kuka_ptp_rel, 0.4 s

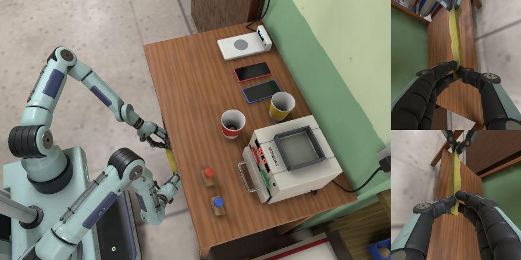R joints -39 89 -32 115 -2 -84 74, 547 89 395, 49 65 -58, 77 0 64, 0, tips 0 -10 177, 15 8 178, -15 8 178. L joints 74 72 40 118 8 -12 -80, 546 279 395, 57 -48 -67, -76 0 -65, 0, tips 0 11 177, 15 -5 179, -15 -6 178. Torso joints 236. Camera 497 -402 1878, 13 43 -89, 96 -28 1

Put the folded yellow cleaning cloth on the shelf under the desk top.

R: PTP_REL {A1 5.36, A2 5.02, A3 -5.04, A4 -17.79, A5 -10.11, A6 9.32, A7 7.11}
L: PTP_REL {A1 -11.97, A2 4.79, A3 -2.97, A4 -16.54, A5 2.29, A6 6.72, A7 0.54}
